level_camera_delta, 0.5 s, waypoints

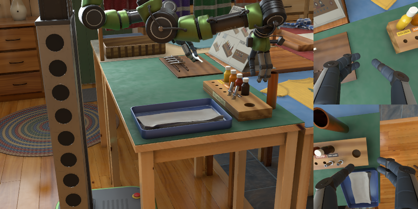R 336 421 1346, 0 100 0, 23 0 -97, 53, tips 0 -35 145, 12 34 147, -12 34 146. L 151 472 1803, 52 85 7, -11 14 -98, 26, tips 0 23 145, 12 -21 146, -12 -21 146. Base. Camera 1389, -1 36 93, 100 3 0

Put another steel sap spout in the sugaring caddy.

R500500500500500500501i500500500m500500500 L451550713505457555499t500500500i500501500m500500500 B500500500
